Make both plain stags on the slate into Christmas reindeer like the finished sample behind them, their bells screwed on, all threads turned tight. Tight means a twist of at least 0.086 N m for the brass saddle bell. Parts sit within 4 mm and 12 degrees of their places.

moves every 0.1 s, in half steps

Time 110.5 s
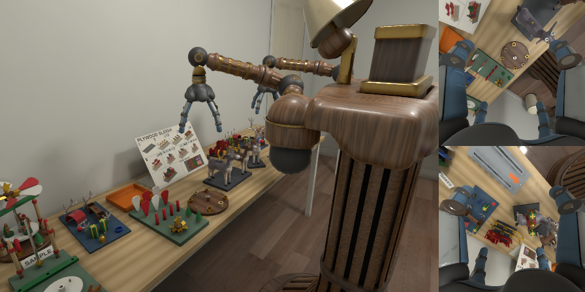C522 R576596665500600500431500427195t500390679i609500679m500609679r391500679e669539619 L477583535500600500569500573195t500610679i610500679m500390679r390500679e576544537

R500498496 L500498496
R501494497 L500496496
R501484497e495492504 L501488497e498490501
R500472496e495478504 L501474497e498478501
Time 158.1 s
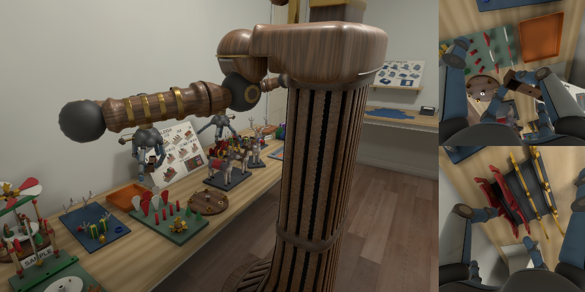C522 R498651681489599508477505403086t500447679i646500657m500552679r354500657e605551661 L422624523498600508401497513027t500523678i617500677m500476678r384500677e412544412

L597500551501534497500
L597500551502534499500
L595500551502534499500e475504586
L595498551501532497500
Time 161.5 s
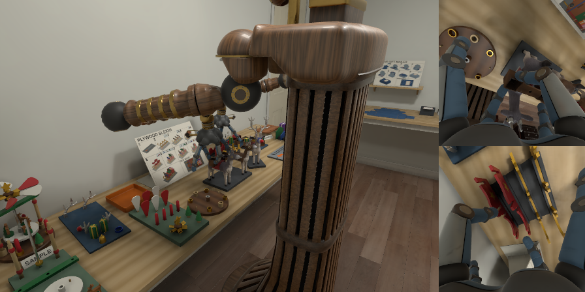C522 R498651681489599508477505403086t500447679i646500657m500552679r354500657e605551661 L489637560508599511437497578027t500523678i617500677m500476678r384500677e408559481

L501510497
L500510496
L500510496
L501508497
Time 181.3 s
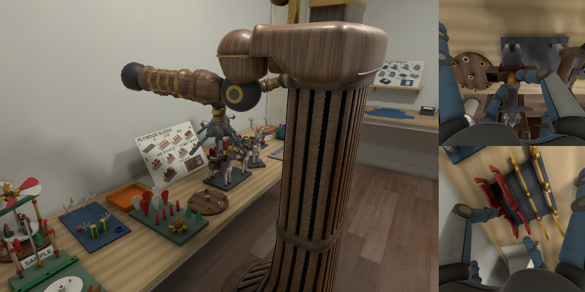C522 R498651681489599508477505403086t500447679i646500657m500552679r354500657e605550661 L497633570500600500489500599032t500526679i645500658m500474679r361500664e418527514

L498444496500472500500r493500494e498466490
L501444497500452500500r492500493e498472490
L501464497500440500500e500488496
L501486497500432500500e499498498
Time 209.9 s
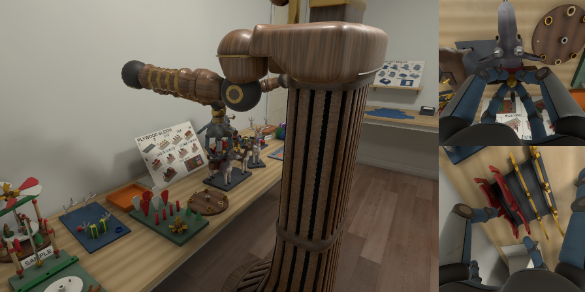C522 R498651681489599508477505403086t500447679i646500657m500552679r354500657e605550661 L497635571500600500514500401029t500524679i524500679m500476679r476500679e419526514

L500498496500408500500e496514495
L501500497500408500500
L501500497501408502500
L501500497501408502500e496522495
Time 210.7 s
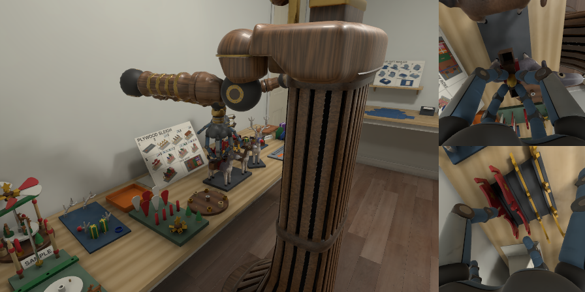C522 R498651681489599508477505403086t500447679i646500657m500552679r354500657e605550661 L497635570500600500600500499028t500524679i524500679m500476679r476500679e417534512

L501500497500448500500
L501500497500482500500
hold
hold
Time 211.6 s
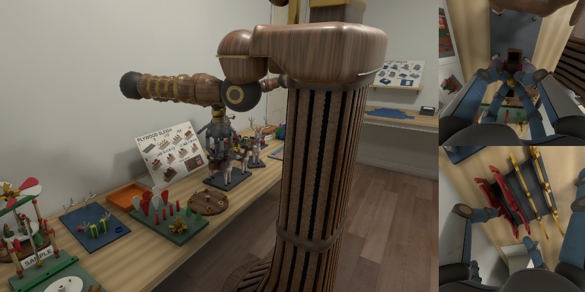C522 R498651681489599508477505403086t500447679i646500657m500552679r354500657e605550661 L497635570500600500597500523020t500520680i521500679m500480679r480500679e416536511

Li500499500m500501500r502500500
Lt500495497i496500497m500505497r504500497
Lt500491497i492500495m500509495r508500495
Lt500489495i488500493m500512493r511500493
Lt500491496
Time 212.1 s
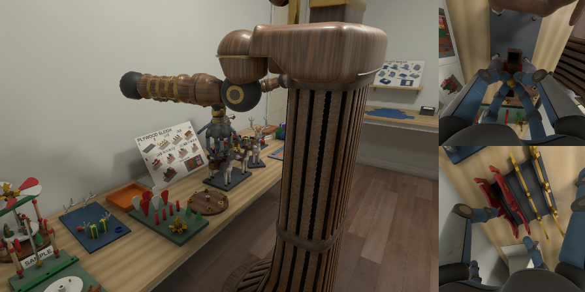C522 R498651681489599508477505403086t500447679i646500657m500552679r354500657e605550661 L497635570500600500597500523018t500519679i519500678m500481679r481500678e416536511

hold
Li489500495r510500495
L499498498501506502500
L499498498501540502500
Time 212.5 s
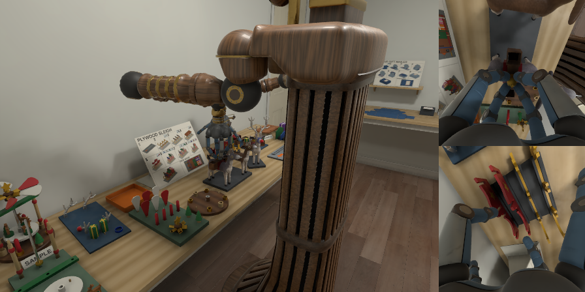C522 R498651681489599508477505403086t500447679i646500657m500552679r354500657e605550661 L497635570500600500599500517017t500519679i519500678m499482678r481501678e417536511

L501500497500576500500e502484505
L500500496500590500500
L500498496500592500500e502476505
L498498496500592500500
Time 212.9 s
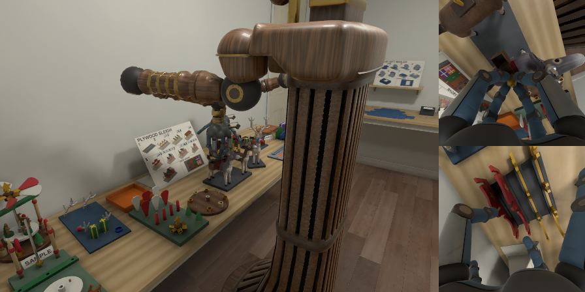C522 R498651681489599508477505403086t500447679i646500657m500552679r354500657e605550661 L497635570500600500587500451017t500519679i519500678m499482678r482501678e417532513

L499500498500592500500e506480508
L500500496500592500500
L500498496500592500500i490502494m502511494
L499500498500592500500e504488505
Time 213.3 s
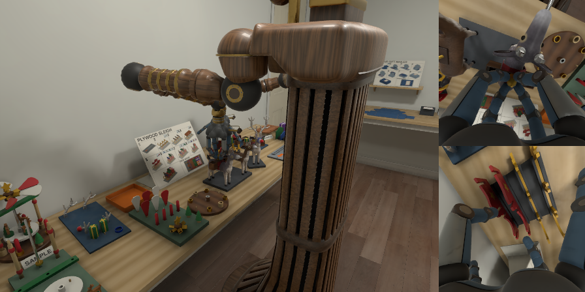C522 R498651681489599508477505403086t500447679i646500657m500552679r354500657e605550661 L497635570500600500542500409017t500518679i519500678m500481678r482500678e418528514

L499500498500592500500e505482506
L500498496500592500500
L500500496500592500500e504488505
L501500497500594500500
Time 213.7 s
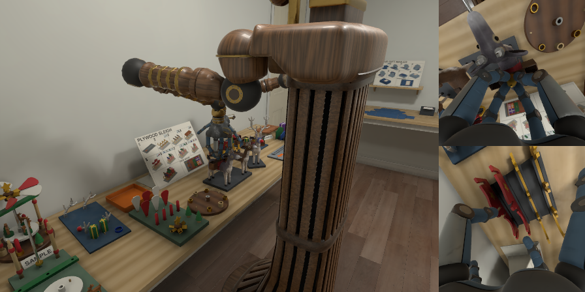C522 R498651681489599508477505403086t500447679i646500657m500552679r354500657e605550661 L497636571500600500465500406017t500518679i519500678m500481678r482500678e419524515

L501498497500594500500e504486505
L500498496500592500500
L500498496500592500500e504486505
L500498496500592500500
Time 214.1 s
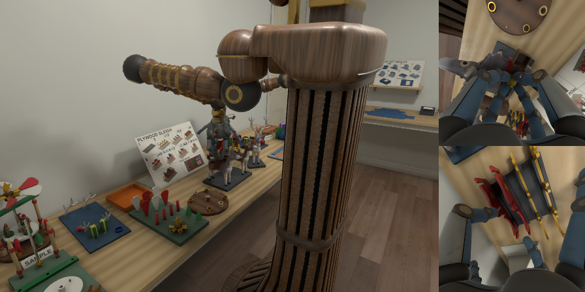C522 R498651681489599508477505403086t500447679i646500657m500552679r354500657e605550661 L497635571500600500412500453017t500518679i519500678m500481678r482500678e420521516

L500500496500592500500e504488505
L500500496500592500500
L500498496500592500500e504490505
L500498496500592500500
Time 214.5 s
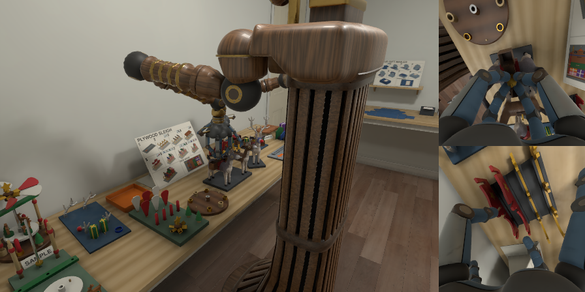C522 R498651681489599508477505403086t500447679i646500657m500552679r354500657e605550661 L497635571500600500402500521017t500518679i519500678m500481678r482500678e421518517

L500500496500592500500e504490505
L500500496500592500500
L500498496500592500500e503492503
L498498496500592500500
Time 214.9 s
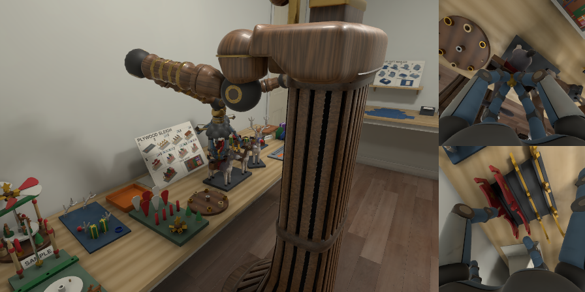C522 R498651681489599508477505403086t500447679i646500657m500552679r354500657e605550661 L497635571500600500433500574017t500518679i519501678m500481678r482500678e422516517

L498500496500592500500e504494505
L498498496500592500500
L498498496500592500500e503492503
L498500496500592500500
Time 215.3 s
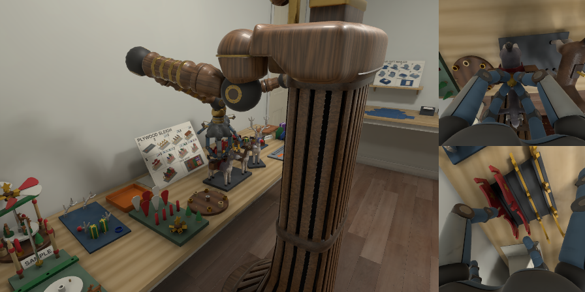C522 R498651681489599508477505403086t500447679i646500657m500552679r354500657e605550661 L497636571500600499506501600017t500519679i518501678m500482678r482500678e423514518

L498498496502592499500e506494504
L498498496502592499500
L498498496500590500500e503492503
L498498496500562500500i491501496r510499495
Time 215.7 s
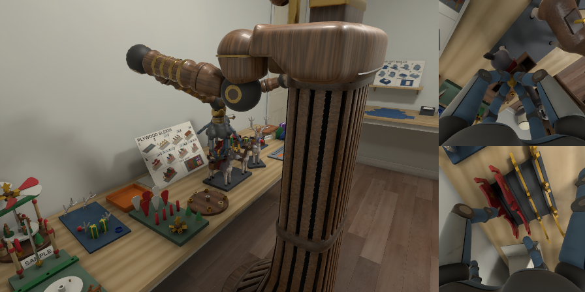C522 R498651681489599508477505403086t500447679i646500657m500552679r354500657e605550661 L497635570500600500567500574017t500519679i518501678m500482678r482501678e424512519

hold
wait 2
Lt500494497i495500497m501506497r506499497
Lt500499500i499500500m500501500r501500500
L501500497501500502500t500501500i501500500m500499500r499500500
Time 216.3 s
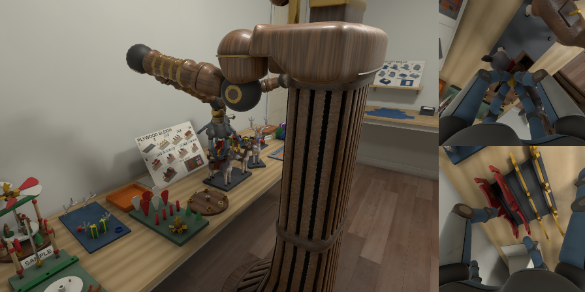C522 R498651681489599508477505403086t500447679i646500657m500552679r354500657e605550661 L497635570500600500571500571019t500520680i519501678m500481679r481501679e424512519

Lt500501500i502500500m500498500r499500500
Lt500502499m500498499r498500499
Lt500503500i503500500m500497500r497500500
Lt500504500i503500500m500497500r496500500
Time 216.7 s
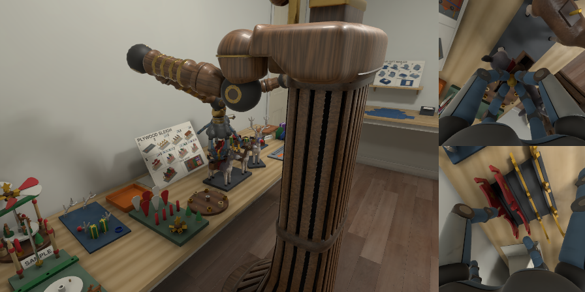C522 R498651681489599508477505403086t500447679i646500657m500552679r354500657e605550661 L497636570500600500571500571024t500523679i522501678m500479678r478501678e424512519

Lt500503500i502500500r498500500
hold
Li501499500m500499500r499499500
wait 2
Lr499500501
hold
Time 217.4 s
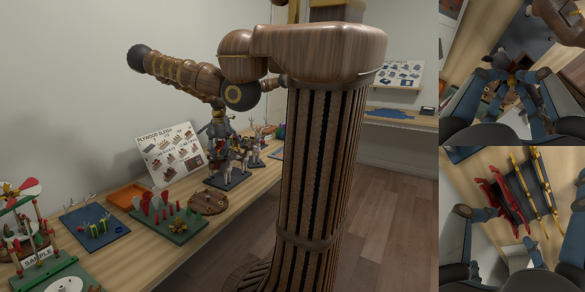C522 R498651681489599508477505403086t500447679i646500657m500552679r354500657e605550661 L497636571500600500571500571028t500525679i524500678m500477678r476500679e424512519

L500500496500484500500
L500500496500448500500e497508499
L501498497500420500500
L501498497500410500500e497510499
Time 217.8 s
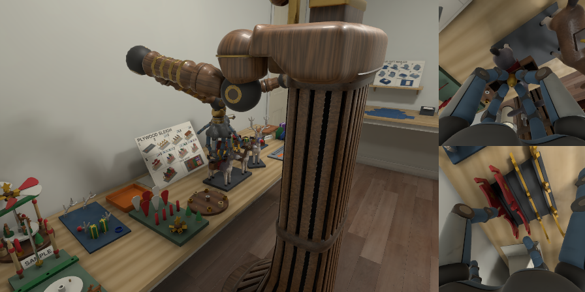C522 R498651681489599508477505403086t500447679i646500657m500552679r354500657e605550661 L497636570500600500534500594028t500525679i524500678m500477678r476500679e423513519

L499500498500408500500i500500501
L499498498501408502500m500499501e494510496
L501498497501408502500e498508501
L501498497500408500500
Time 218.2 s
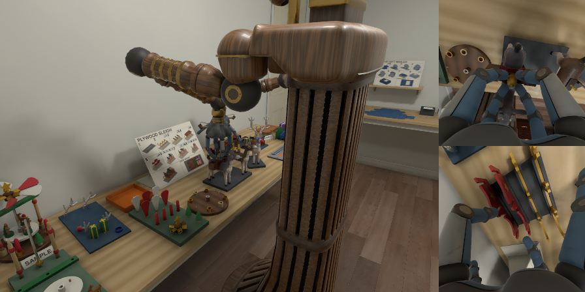C522 R498651681489599508477505403086t500447679i646500657m500552679r354500657e605550661 L497636570500600500473500596029t500525679i524500679m500476679r476500679e423515518

L501500497500408500500e497512499
L498500496500408500500
L500498496501408502500e497510499
L500500496500408500500
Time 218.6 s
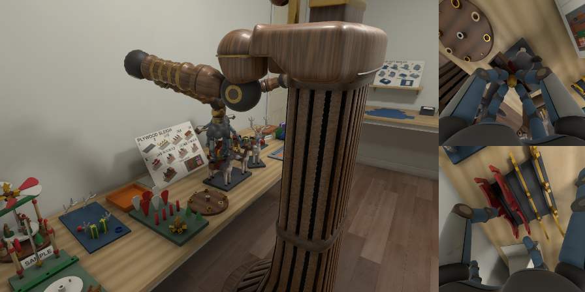C522 R498651681489599508477505403086t500447679i646500657m500552679r354500657e605550661 L497636570500600500412500548029t500525679i524500679m500476679r476500679e422517517

L501500497500408500500e497512499
L501500497500408500500
L501498497500408500500e497512497
L501498497500408500500
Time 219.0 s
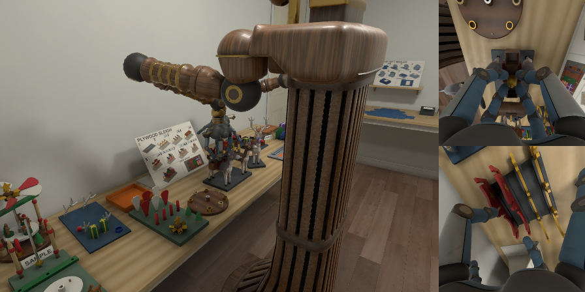C522 R498651681489599508477505403086t500447679i646500657m500552679r354500657e605550661 L497636570500600500402500479029t500525679i524500679m500476679r476500679e421519516

L501498497501408502500e497514499
L501500497500408500500t500499500
L501500497500408500500e497514499
L499498498500408500500
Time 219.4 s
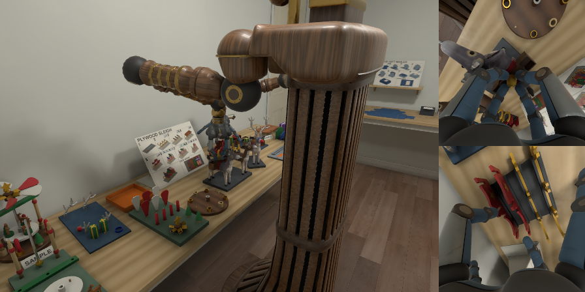C522 R498651681489599508477505403086t500447679i646500657m500552679r354500657e605550661 L497636570500600500433500426028t500524679i523501679m500476679r476500679e420522516

L501498497500408500500i501499500e497512497
L500500496500408500500i501500500
L501498497500408500500
L501498497500408500500e496520495
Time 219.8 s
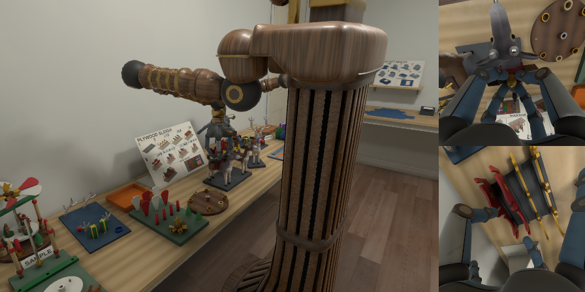C522 R498651681489599508477505403086t500447679i646500657m500552679r354500657e605550661 L497636570500600500506500400028t500524679i524500679m500476679r476500679e419526514

L501500497500408500500
L501500497501408502500e497516497
L501498497501408502500
L501498497500410500500e496516495
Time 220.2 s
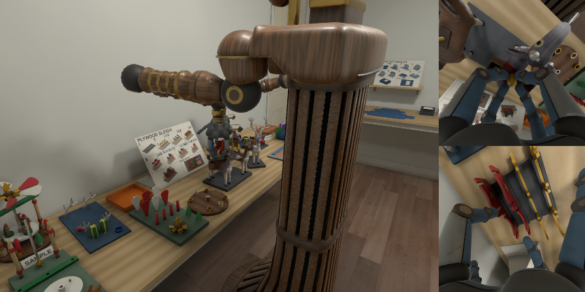C522 R498651681489599508477505403086t500447679i646500657m500552679r354500657e605551661 L497636571500600500563500422028t500523679i524500679m500476679r476500679e418530514

L500500496500408500500t500501500
L498500496501408502500e495520494
L501500497502408499500e498520495
L501498497502430499500
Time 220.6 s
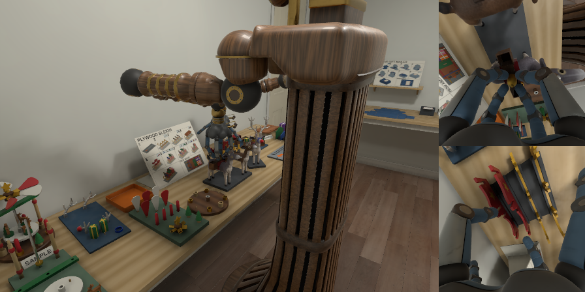C522 R498651681489599508477505403086t500447679i646500657m500552679r354500657e605551661 L497636571500600500599500489029t500524679i524500679m500476679r476500679e417534512

L501498497500466500500
hold
hold
hold
Lt500494500i495500500m500505500r505500500
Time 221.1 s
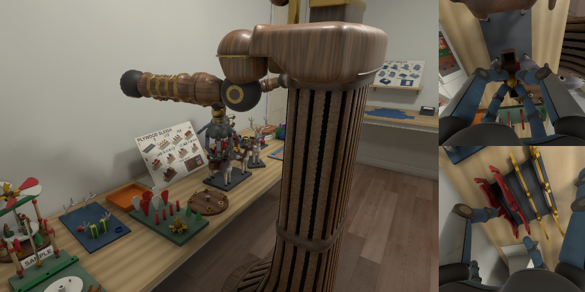C522 R498651681489599508477505403086t500447679i646500657m500552679r354500657e605550661 L497636571500600500600500497029t500524679i524500679m500476679r476500679e417535512

hold
Lt500494500i495500500m500506500r506500500
Lt500499500i494500500m500506500r506500500
Lt500498499i498500499m500502499r502500499
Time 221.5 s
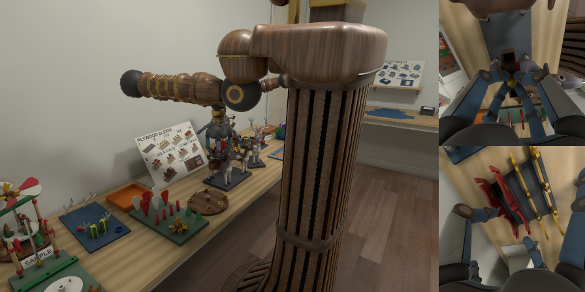C522 R498651681489599508477505403086t500447679i646500657m500552679r354500657e605550661 L497636571500600500600500497019t500520680i519500680m500481680r481500680e417535512

Lt500495497i494500496m500506496r506500496
Lt500491496i490500494m500510494r510500494
Lt500490495i488500493m500512493r513500493
hold
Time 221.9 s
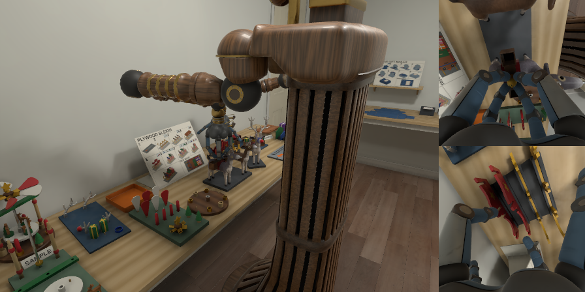C522 R498651681489599508477505403086t500447679i646500657m500552679r354500657e605550661 L497636571500600500600500497017t500518679i519500678m500481679r481500679e417535512

hold
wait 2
L500498496501522502500
L500498496500560500500e502486504
L498498496500584500500
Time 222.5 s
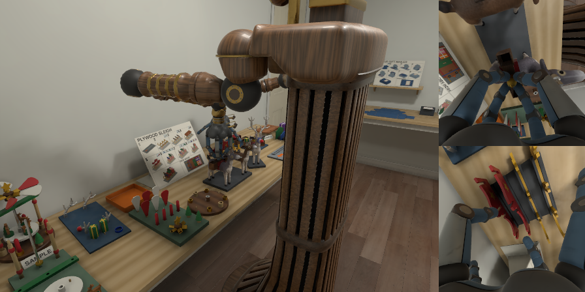C522 R498651681489599508477505403086t500447679i646500657m500552679r354500657e605550661 L497636570500600500597500475017t500518679i519500678m500481679r482500679e417533512

L498498496500590500500e502480504
L498498496500592500500
L499498498500592500500e506478508
L498498496500592500500
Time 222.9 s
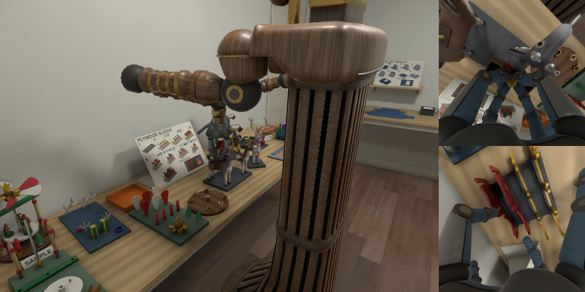C522 R498651681489599508477505403086t500447679i646500657m500552679r354500657e605550661 L497636570500600500565500424017t500518679i519500678m500481679r482500679e418529514

L500498496500592500500e505484506
L501498497500592500500
L499498498500592500500e505482506
L498498496502592499500
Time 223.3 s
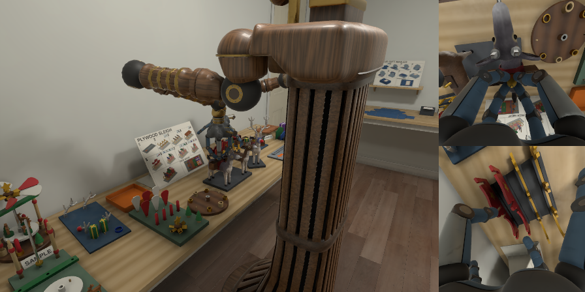C522 R498651681489599508477505403086t500447679i646500657m500552679r354500657e605550661 L497636570500600500491500400017t500518679i519500678m500481679r482500679e419525515

L500498496500592500500e504486505
L499498498500592500500
L499498498500592500500e504488505
L501498497500592500500
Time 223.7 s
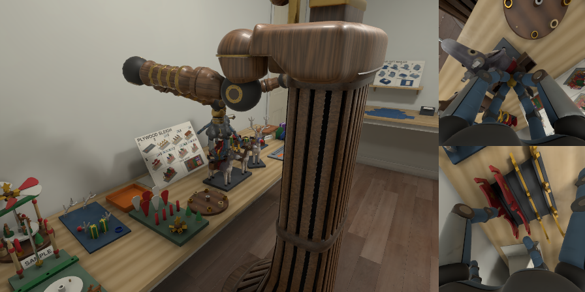C522 R498651681489599508477505403086t500447679i646500657m500552679r354500657e605550661 L497636570500600500435500424017t500518679i519499678m500481679r482500679e420522516

L501498497500592500500e504486505
L500498496500592500500
L500498496500592500500i489502495m501512494e504488505
L501496497500592500500
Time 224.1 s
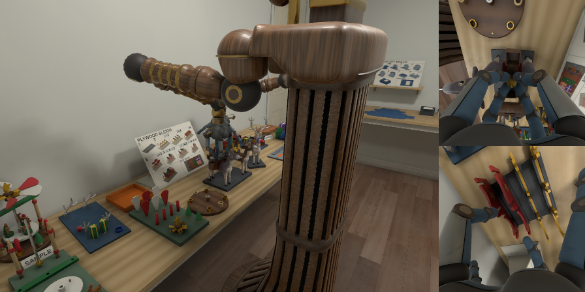C522 R498651681489599508477505403086t500447679i646500657m500552679r354500657e605550661 L497636570500600500400500494017t500518679i518499678m499481679r481500679e421519517

L501498497500592500500e504488505
L500498496502592499500
L500498496502592499500e506490504
L501498497500592500500
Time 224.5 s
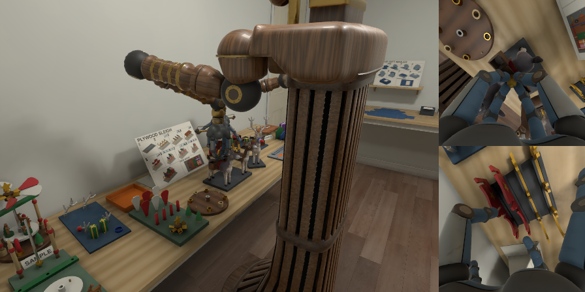C522 R498651681489599508477505403086t500447679i646500657m500552679r354500657e605550661 L497636570500600500420500560017t500518679i518499679m499481679r481501679e422517517

L501498497500592500500
L500498496500592500500i490504494m503512493r512497493e503492503
L500496496500594500500i490505494m505512494
L501498497500594500500e503490503
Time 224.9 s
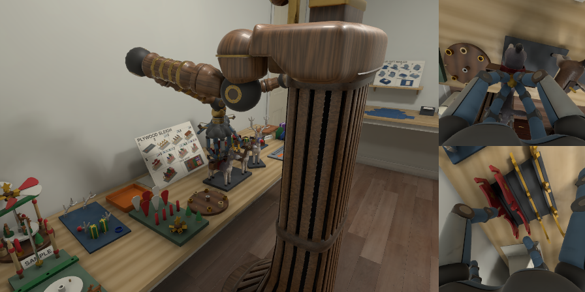C522 R498651681489599508477505403086t500447679i646500657m500552679r354500657e605550661 L497636571500600500478500598017t500518679i517498678m497482678r481503679e423515518

L501498497500592500500i491506495m507511494r513494493
L500496496500594500500e503492503
L500498496500594500500i490508495m509512494r512491494
L498500496500592500500e501496502
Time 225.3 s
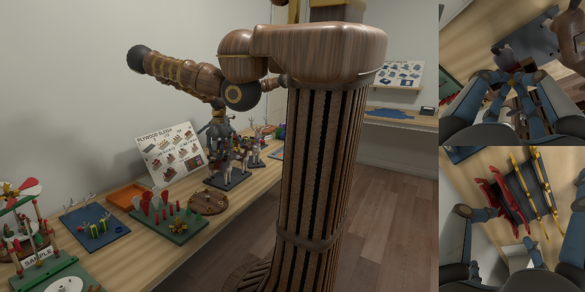C522 R498651681489599508477505403086t500447679i646500657m500552679r354500657e605550661 L497635571500600500539500592016t500518679i518500678m498482678r482502678e424512519

L498502496500564500500
L498502496500526500500i489502495m505511495r510496495
L498502496500506500500
hold
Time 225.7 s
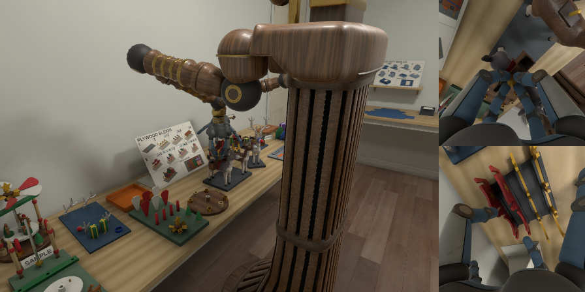C522 R498651681489599508477505403086t500447679i646500657m500552679r354500657e605550661 L497635571500600500571500571016t500518679i518501679m500482678r482500678e424512519

L501498497
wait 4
Lt500496498i494501497m502506497r505498497
Lt500501500i499500500m500501500r501500500
Li501500500m500499500r499500500
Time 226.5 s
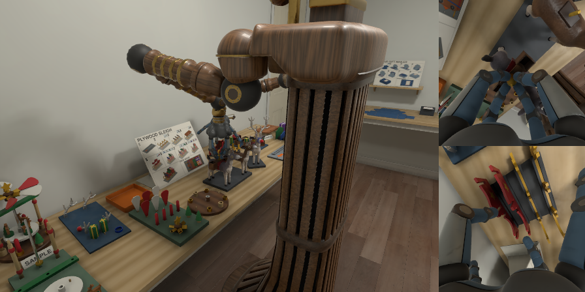C522 R498651681489599508477505403086t500447679i646500657m500552679r354500657e605550661 L497635571500600500570501571017t500519679i519501679m499481679r482501679e424512519

Lt500502500i502500500m501498500r498500500
Lt500502500i502500500m501498500
Lt500503500i503500500m501497500r497499500
Lt500504500i504500500m500496500r496499500
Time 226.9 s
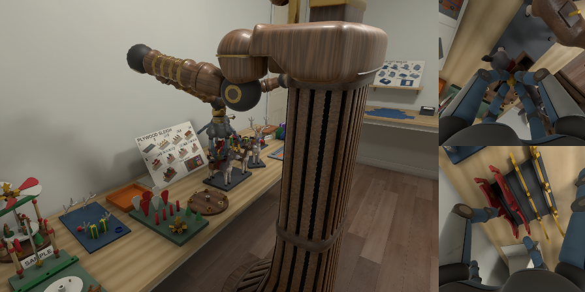C522 R498651681489599508477505403086t500447679i646500657m500552679r354500657e605550661 L497635571500600500570500571024t500522679i522501679m500479679r479500679e424512519

hold
Li502499500
Lm500499500
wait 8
L501500497
hold
hold
